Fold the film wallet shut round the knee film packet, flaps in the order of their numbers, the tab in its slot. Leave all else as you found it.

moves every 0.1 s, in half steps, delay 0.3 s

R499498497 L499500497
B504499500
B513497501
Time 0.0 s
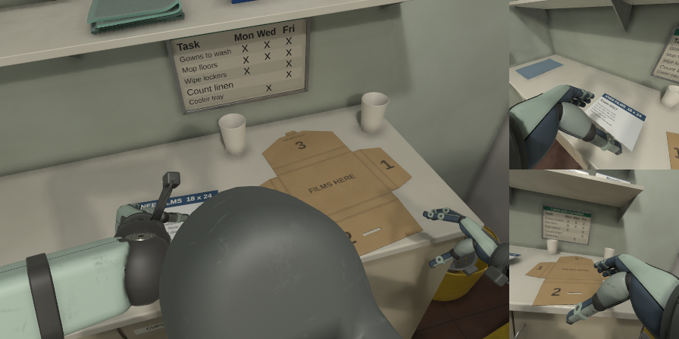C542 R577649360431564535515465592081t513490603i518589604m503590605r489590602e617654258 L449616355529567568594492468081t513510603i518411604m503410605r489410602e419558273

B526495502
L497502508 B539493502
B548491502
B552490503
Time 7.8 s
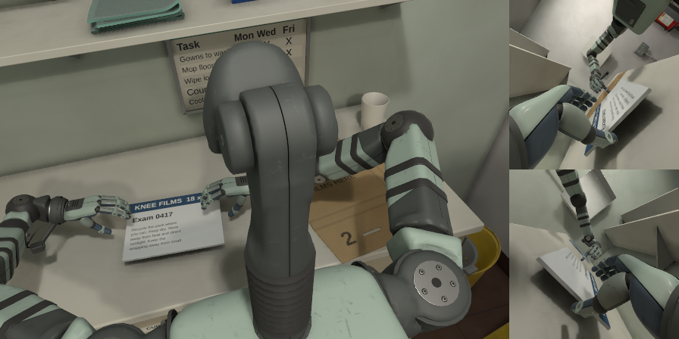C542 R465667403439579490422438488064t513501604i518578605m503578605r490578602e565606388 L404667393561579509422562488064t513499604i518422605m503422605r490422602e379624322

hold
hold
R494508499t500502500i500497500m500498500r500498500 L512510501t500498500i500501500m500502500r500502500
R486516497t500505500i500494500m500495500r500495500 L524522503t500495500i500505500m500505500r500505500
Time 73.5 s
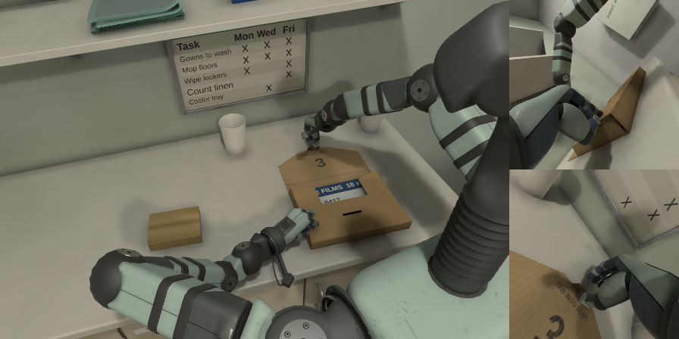C542 R532674474498600506472493596023t513520604i517555605m504557605r490559602e577589400 L523676391557567548449575457000t517463568i514457605m505464562r492467555e438623328

R503518499t500505500i500494500m500494500r500495500
R503510497t500505500i500494500m500494500r500495500 Li499498500
R503504497t500505500i500494500m500495500r500495500 Lt501500500
Rt500505500i500493500m500494500r500495500
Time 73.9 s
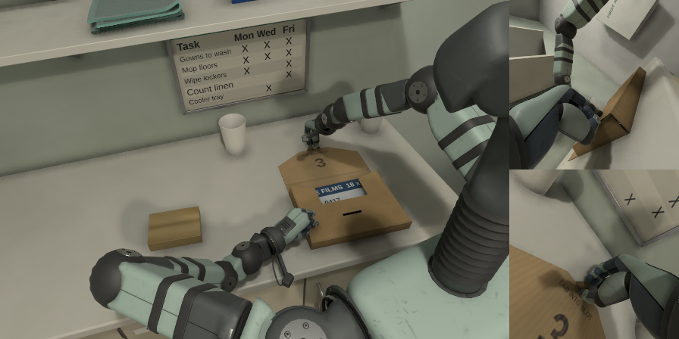C542 R532677474498600506472493596015t513524605i518552606m504552606r490554602e577591400 L523676391557567548449575457000t517463568i514457605m505464562r492467555e438622328

R502504501t500506500m500495500r500495500
Rt500507499r500495500 Li499499500
Rt500507499r500496500
Rt501508498i499495499m500498499r500494500
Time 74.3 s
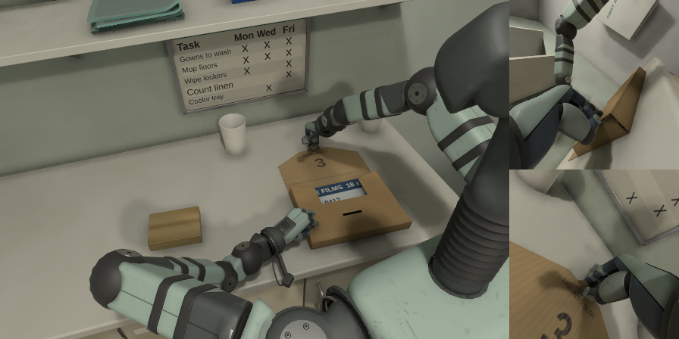C542 R532678474498600507472493596005t513528605i518545606m504546606r490548602e577591401 L523676391557567548449575457000t518463568i514457605m505464562r492467555e438623328

Rt501512496i499492497m500497498
Rt502516493i499489495m500496497
R503502499502500501500m500497498r500497499
R503492499505500504500t501516494m500497499
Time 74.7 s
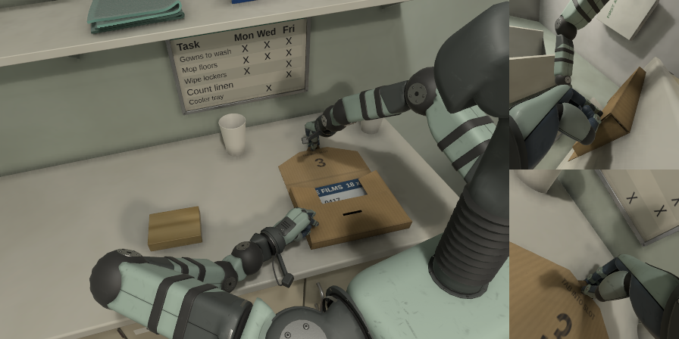C542 R532678474498600506472493596000t513531605i518542606m504542606r490542602e577592401 L523676391557567548449575457000t518463567i514457605m505464562r492467555e438623328

R503478497508500508500
R507454490517500512500r501497499
R508436482523498516500
R512430472526498520500e544448484 Lt499500500
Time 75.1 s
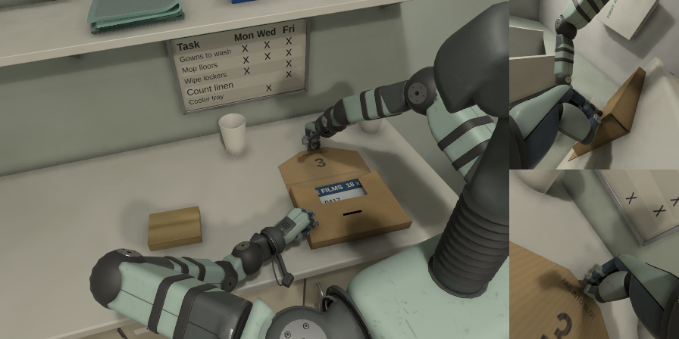C542 R532678474497600508472492596000t513531605i520541605m503541605r489539602e577591401 L523676391557567548449575457000t518463567i514457605m505464562r492467555e438623328

R511434468526498520500 Le496508498
R512438462526496520500
R512440455526496520500 Li499500500
R513442449524496519500
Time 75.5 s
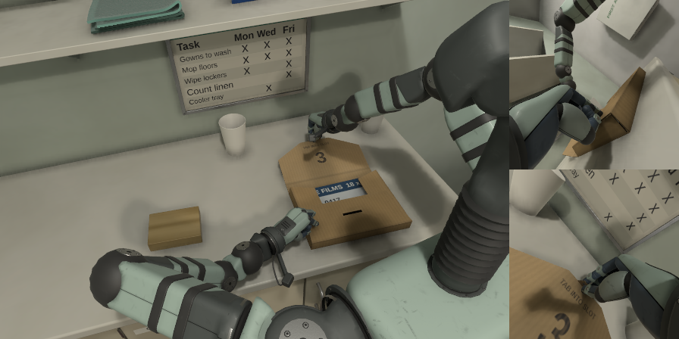C542 R533666471486596523473474593000t513531605i520541605m503541605r489538602e584581397 L523676391557567548449575457000t518463567i514457605m505464562r492467555e438622328

R515448445524494519500 Li500501499
R516456442526494520500 Li500502498
R516462437527494518500 Lt501500500
R517468434525494517500 Li500502499
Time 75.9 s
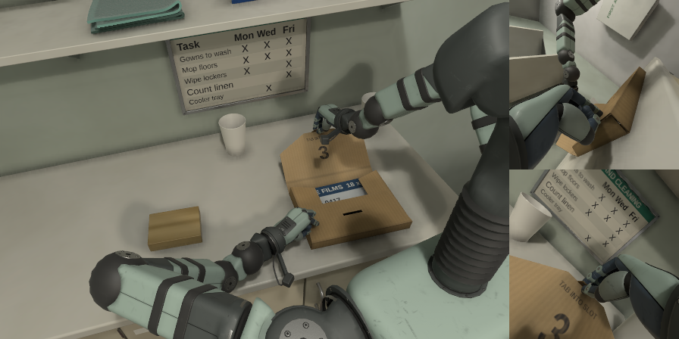C542 R535653463473587541475453584000t513531605i520541605m503541605r489539603e592572391 L523676391557567548449574457000t517463567i514456606m505464562r492467555e438623327

R517476435523494516500
R511488459515496511500 Li500501499
R506498485t501517494i497489496r501496498 Li500501499
Li500501499
